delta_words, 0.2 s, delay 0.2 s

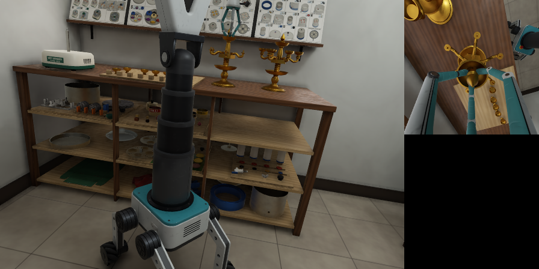R 152 -67 1570, 0 100 0, -87 0 -50, 21, tips 0 -16 198, 16 9 199, -15 8 199. Base. Camera 1016, 3 33 94, 100 -10 0

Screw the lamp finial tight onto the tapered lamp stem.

R near 3 cw 60 open 6t500528488i462478480m537484482 B500500500
